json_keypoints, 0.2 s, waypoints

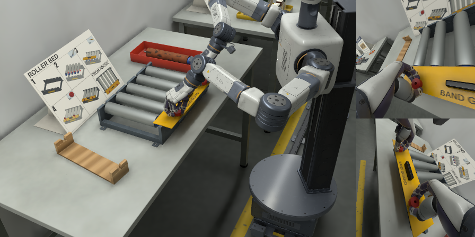R 468 10 106, -1 0 -100, 96 30 -1, 22, tips 14 28 124, 25 66 125, 6 65 124, -10 40 63, -21 40 56. L 593 215 106, -1 1 -100, -99 -12 1, 22, tips 18 -29 124, 24 -65 125, 5 -65 124, -10 -40 63, -21 -39 56. Base. Camera 627 1477 1032, -2 -80 -60, -100 7 -5
{"right": {"points": [468.6, 9.5, 225.8, 447.4, 3.7, 105.9, 488.0, 16.3, 105.6], "thumb": [14.1, 28.0, 123.9], "index": [24.5, 65.6, 125.4], "middle": [6.4, 65.4, 124.3], "ring": [-9.6, 40.0, 63.0], "little": [-20.9, 39.6, 56.5]}, "left": {"points": [594.1, 213.7, 225.8, 572.5, 212.3, 106.0, 613.9, 217.2, 105.7], "thumb": [17.9, -28.6, 123.8], "index": [24.5, -65.3, 124.7], "middle": [4.7, -65.4, 124.1], "ring": [-9.8, -40.0, 62.9], "little": [-20.8, -39.2, 56.5]}, "base": [0.0, 0.0, 0.000]}

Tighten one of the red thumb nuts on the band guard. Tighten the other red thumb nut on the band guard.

{"right": {"points": [470.4, 11.6, 226.8, 456.1, 13.1, 106.8, 483.2, 8.9, 106.7], "thumb": [19.1, 59.1, 111.9], "index": [21.5, 47.6, 119.4], "middle": [5.4, 52.4, 119.3], "ring": [-9.6, 40.0, 60.6], "little": [-20.9, 39.7, 54.9]}, "left": {"points": [594.4, 215.7, 225.8, 581.3, 219.9, 105.9, 606.6, 211.3, 105.8], "thumb": [18.9, -67.6, 104.8], "index": [20.5, -43.3, 116.7], "middle": [5.7, -47.4, 116.1], "ring": [-9.8, -40.0, 60.6], "little": [-19.9, -39.0, 54.1]}, "base": [-0.2, 0.1, 0.000]}
